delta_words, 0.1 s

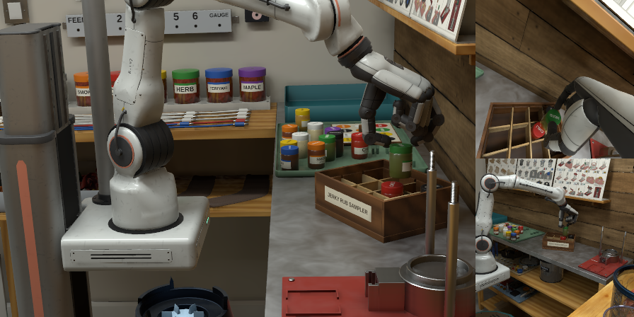R 290 364 1356, 3 100 5, 99 -3 -13, 19, tips 24 38 156, 25 94 157, 9 64 90, -14 61 80, -32 59 73. Base. Camera 509, -1 26 96, 100 4 0

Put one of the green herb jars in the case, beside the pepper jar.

R right 7 down 1 near 30 tipaway 0 close 15t502522491i503479490m500500500r500500500l501500501 B500500500
